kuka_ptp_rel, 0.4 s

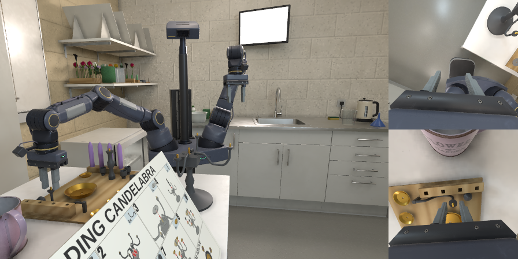R joints 41 51 25 42 -40 82 0, 542 -565 998, -2 -4 -100, -38 -92 4, 29. L joints -20 -11 8 103 -19 91 27, 304 196 1244, 12 0 -99, 0 -100 0, 60. Torso joints 574. Base. Camera 1343 -249 1330, -96 22 -20, 22 97 -1

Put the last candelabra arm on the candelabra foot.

R: PTP_REL {A1 -0.09, A2 0.27, A3 -0.08, A4 -0.35, A5 0.01, A6 0.09, A7 -0.06}
R: GRIP(0.2)
